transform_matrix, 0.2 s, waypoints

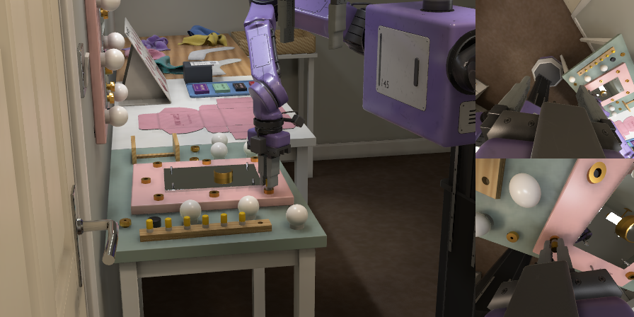R 346 -209 56, 0 0 -100, 43 -90 0, 13. L 421 180 453, 0 0 -100, 46 -89 0, 94. Base. Camera 968 1363 662, -31 -90 -31, -94 33 -2
right matrix: 0.904 0.428 0.001 0.346 0.428 -0.904 -0.001 -0.209 0.000 0.001 -1.000 0.056; gripper: 0.013
left matrix: 0.886 0.463 0.001 0.421 0.463 -0.886 -0.002 0.180 0.000 0.002 -1.000 0.453; gripper: 0.094
base: 0.000 0.000 0.000

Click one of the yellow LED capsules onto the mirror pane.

right matrix: 0.904 0.428 0.001 0.345 0.428 -0.904 -0.001 -0.208 0.001 0.001 -1.000 0.057; gripper: 0.027
left matrix: 0.886 0.463 0.001 0.420 0.463 -0.886 -0.002 0.180 0.000 0.003 -1.000 0.453
